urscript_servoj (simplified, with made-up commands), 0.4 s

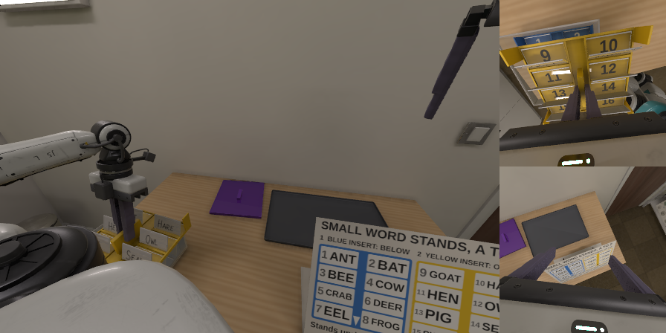R joints 130 -8 -91 37 -75 99 -141, 562 36 521, 40 6 -91, 14 -99 0, 128. L joints 85 131 -83 120 -81 103 20, 103 532 193, -19 -12 -97, 49 -87 1, 12. Torso joints 393. Base. Camera 130 69 588, 57 65 -50, 75 -66 0
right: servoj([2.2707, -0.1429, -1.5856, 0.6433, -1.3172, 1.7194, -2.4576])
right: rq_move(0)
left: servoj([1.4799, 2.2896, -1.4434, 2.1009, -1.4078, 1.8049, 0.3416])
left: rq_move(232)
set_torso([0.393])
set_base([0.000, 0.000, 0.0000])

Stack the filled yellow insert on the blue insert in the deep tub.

right: servoj([2.2693, -0.1374, -1.5857, 0.6539, -1.3172, 1.7169, -2.4525])
left: servoj([1.3288, 2.2916, -1.4270, 1.9530, -1.3997, 1.6952, 0.1859])
left: rq_move(255)
set_torso([0.394])
set_base([0.000, 0.000, -0.0006])
